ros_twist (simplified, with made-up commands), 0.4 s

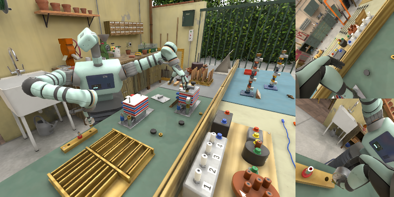R 458 -84 96, 0 0 -100, -98 -20 0, 16, tips 13 24 104, 20 53 105, 5 53 105. L 496 432 249, -13 -6 -99, -84 -52 14, 81, tips 13 10 103, 18 -89 104, 3 -90 105. Base. Camera 1175 46 537, -86 26 -44, 30 95 -3

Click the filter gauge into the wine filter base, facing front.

right_twist: {linear: {x: 0.004, y: 0.072, z: 0.016}, angular: {x: 0.02, y: 0.02, z: 1.24}}
right_gripper: {position: 0.001}
right_thumb: {thumb_x: 0.000, thumb_y: 0.003, thumb_z: -0.003}
right_index: {index_x: -0.001, index_y: -0.005, index_z: -0.002}
right_middle: {middle_x: 0.000, middle_y: -0.005, middle_z: 0.000}
left_twist: {linear: {x: 0.000, y: 0.000, z: 0.000}, angular: {x: 0.00, y: 0.00, z: 0.00}}
left_gripper: {position: 0.081}
left_thumb: {thumb_x: 0.000, thumb_y: 0.000, thumb_z: 0.000}
left_index: {index_x: 0.000, index_y: 0.000, index_z: 0.000}
left_middle: {middle_x: 0.000, middle_y: 0.000, middle_z: 0.000}
cmd_vel: {linear: {x: 0.000, y: 0.000}, angular: {z: 0.000}}
